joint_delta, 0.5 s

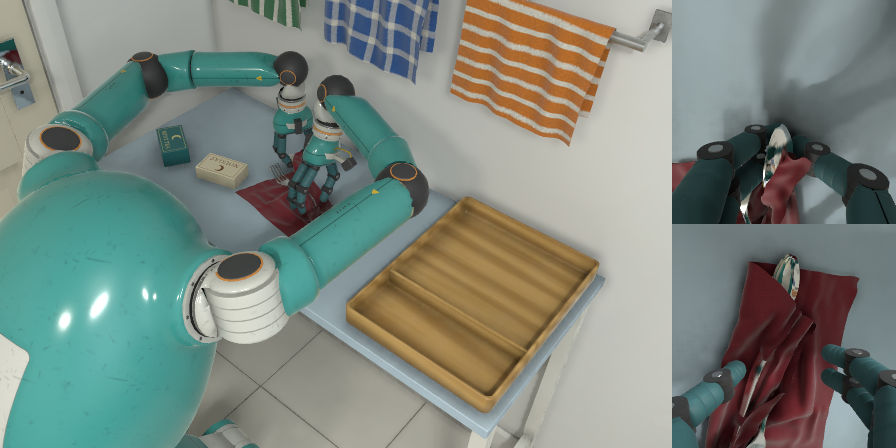R joints 118 35 -72 77 -73 99 69, 492 5 35, -32 0 -95, -95 0 32, 65, tips 0 -42 145, 12 40 147, -12 40 147. L joints 108 54 -64 87 -93 94 28, 583 139 17, 0 -1 -100, 88 -47 0, 0, tips 0 13 145, 12 -5 146, -12 0 145. Torso joints 308. Base. Camera -294 -730 966, 56 47 -68, 65 -76 1

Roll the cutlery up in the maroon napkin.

R494500497503495494499501t500500500i500500500m500500500 L500500500500500500499500t500479489i500517491m500513493 B500500500
